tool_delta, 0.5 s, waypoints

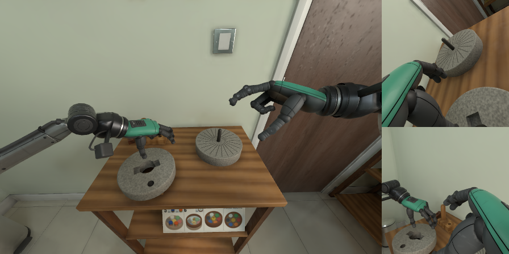R 130 152 255, -79 60 -12, -47 -46 75, 89, tips 15 -5 124, 24 99 126, 6 99 125, -10 40 66, -21 39 60. L -119 307 320, 14 97 20, -84 22 -50, 90, tips 15 6 124, 24 -99 125, 6 -100 125, -10 -40 66, -22 -39 60. Base. Camera 437, -1 57 82, 100 2 0

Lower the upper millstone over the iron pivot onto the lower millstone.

R468534616529491445501t500500500i500499500m500501500r500500501l500500500 L488643489514509507501t500501500i500500500m500500499r500500499l500500499 B500500500
